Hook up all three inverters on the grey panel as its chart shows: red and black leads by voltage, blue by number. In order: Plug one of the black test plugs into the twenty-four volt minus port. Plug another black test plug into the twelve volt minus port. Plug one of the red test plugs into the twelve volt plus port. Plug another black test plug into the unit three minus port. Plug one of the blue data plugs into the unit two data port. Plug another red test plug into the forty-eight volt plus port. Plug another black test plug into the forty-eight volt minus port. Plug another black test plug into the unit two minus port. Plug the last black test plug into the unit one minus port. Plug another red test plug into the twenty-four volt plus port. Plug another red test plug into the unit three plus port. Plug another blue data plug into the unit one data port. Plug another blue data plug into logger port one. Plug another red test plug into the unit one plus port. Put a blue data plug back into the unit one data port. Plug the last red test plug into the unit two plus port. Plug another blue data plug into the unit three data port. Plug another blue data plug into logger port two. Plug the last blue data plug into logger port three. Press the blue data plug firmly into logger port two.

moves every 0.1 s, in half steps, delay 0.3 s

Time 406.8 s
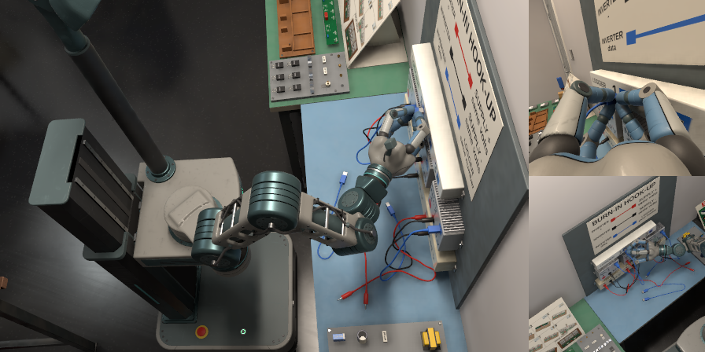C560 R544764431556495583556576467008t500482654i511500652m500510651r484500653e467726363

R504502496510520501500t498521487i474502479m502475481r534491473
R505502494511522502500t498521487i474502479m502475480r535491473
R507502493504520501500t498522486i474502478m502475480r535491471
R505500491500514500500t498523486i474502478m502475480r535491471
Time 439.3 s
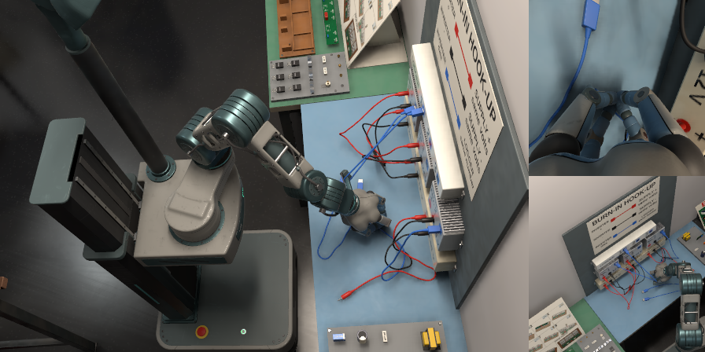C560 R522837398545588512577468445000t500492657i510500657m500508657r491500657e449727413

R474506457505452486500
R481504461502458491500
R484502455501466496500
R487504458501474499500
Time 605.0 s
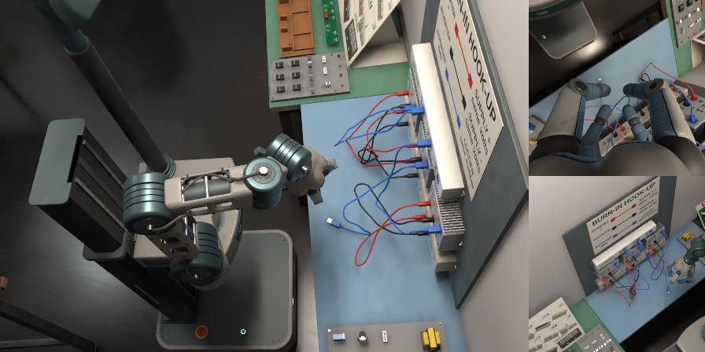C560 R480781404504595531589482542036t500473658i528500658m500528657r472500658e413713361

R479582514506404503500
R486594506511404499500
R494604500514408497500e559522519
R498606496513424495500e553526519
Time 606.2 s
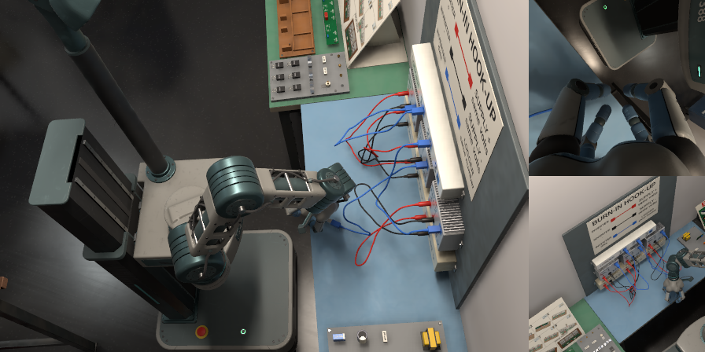C560 R477832405468593518480475595036t500473658i528500658m500528657r472500658e450724371

R546504474
R536504479
R523502486
R511500494
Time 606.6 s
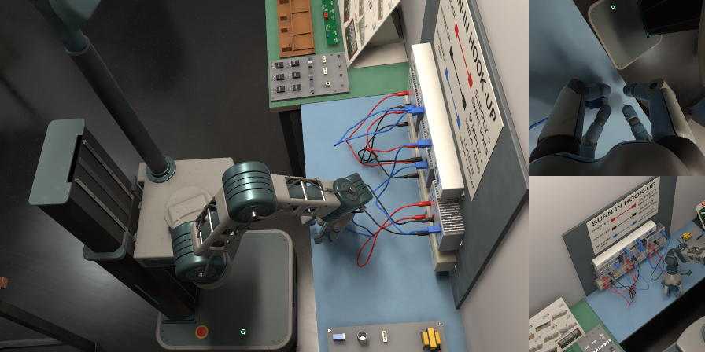C560 R487834399469593518480475595036t500473658i528500658m500528657r472500658e456727369

hold
hold
R500500500
hold
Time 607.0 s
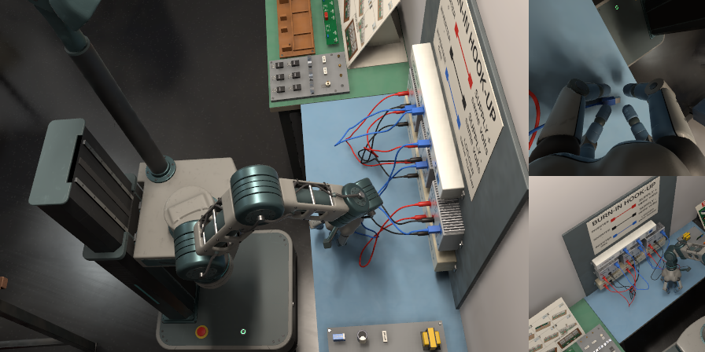C560 R490834397469593518480475595036t500473658i528500658m500528657r472500658e458728368

R505504507
R512510522500502500500
R515520525
R508530515500502500500
R500530503t500501500i499500500
Rt500506498i491500497m500492497r508500497
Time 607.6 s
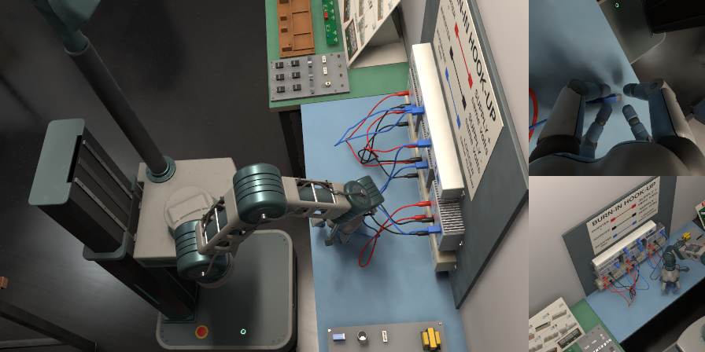C560 R492835400470593519481475595036t500473658i528500658m500528657r476500656e460730370

R499512501t500513494i477500489m500478490r520500491
Rt500520489i467500480m500467481r531500482
Rt500519490i472500482m500472483r529500482
R496506502t500523486i472500479m500476482r536500475
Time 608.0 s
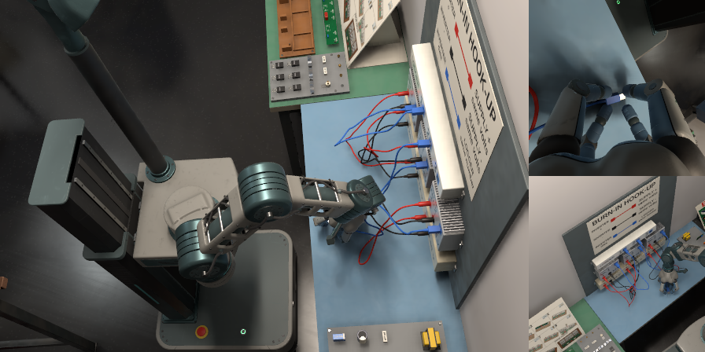C560 R493838400470594518482476595022t500479655i520500655m500520655r479500655e462731371

R497506500501500501500t500524486i471500478m500485489r537500474
R497508500i471500478m500494497r537500473
Rt500524486i471500477m500500503r538500473
hold
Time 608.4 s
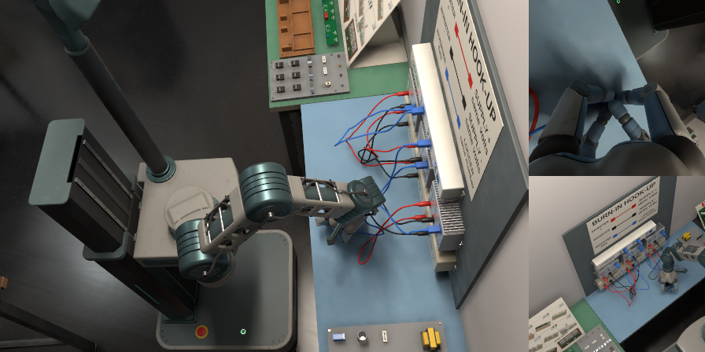C560 R493839400470594519481475595000t500482654i512500651m500490636r481500654e462731371

Ri470500477m500500501
R496506502
R496502502
R497498500t500525485i470500476m500499500
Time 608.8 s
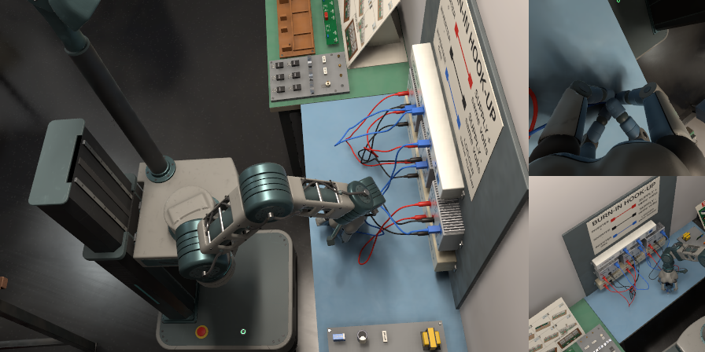C560 R493839400470594519481475595000t500482654i512500652m500490637r481500654e462731371

R496492502
R494482503
R493470505t500519489i478500483m500503504r535500477
R488456508t500516492i482500488m500507507r531500482
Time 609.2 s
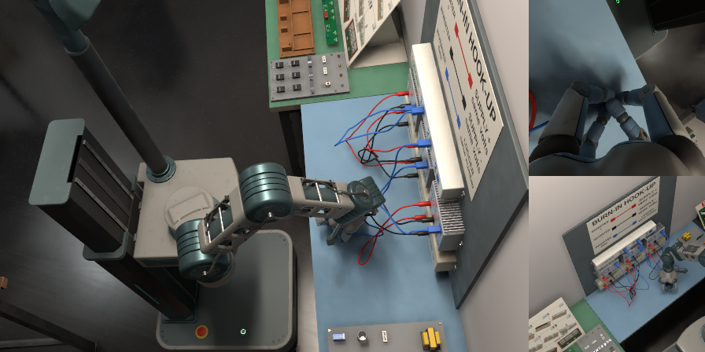C560 R493838400470593519482475595000t500483654i510500652m500491637r479500655e462731371

R485452511
R488468508i482500487m500506506
R494488503t500519488i478500483m500502503r535500477
Rt500519488i481500485m500504504r534500478
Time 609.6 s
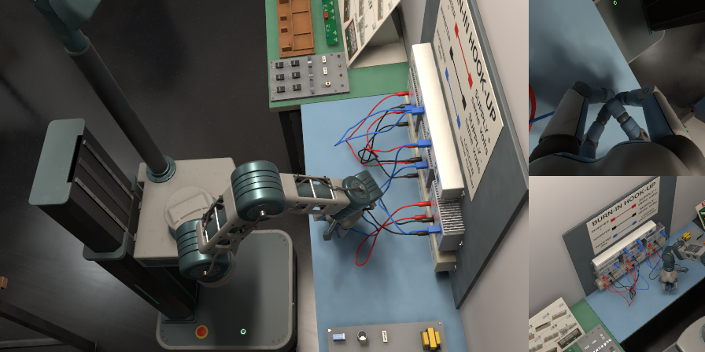C560 R490830402470593519482475595000t500483655i509500652m500492638r479500656e457726370

Rt500517490i485500489m500507507r531500481
hold
hold
hold
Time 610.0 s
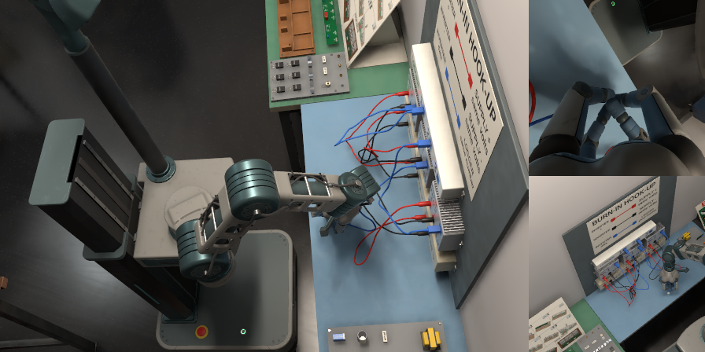C560 R489828402470593519482475595000t500483655i506500650m500490637r479500656e456726370

hold
hold
hold
hold
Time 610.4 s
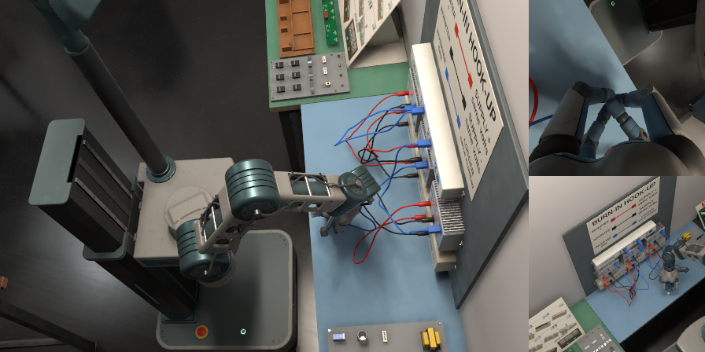C560 R489828402470593519482475595000t500483655i506500650m500490637r479500656e456726370

R494486500500502500500
R485470502500506500500
R472448504500512500500
R461428505500518500500
R459410503500528500500t500518489i484500488m500506506r533500479
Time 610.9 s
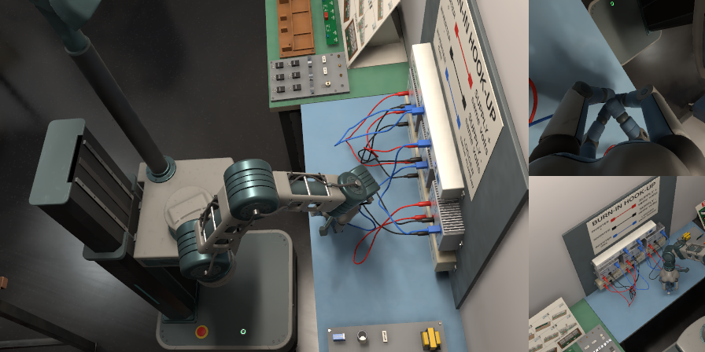C560 R488825403470593520483475595000t500483655i506500650m500490637r479500656e454724370

R463402502499538499500t500521487i481500484m500503504r537500475
R473396494499554499500t500524485i477500481m500500502r540500471
R483390489500566500500t500525484i476500479m500498500r541500469
R492390485501576501500i477500480m500499501
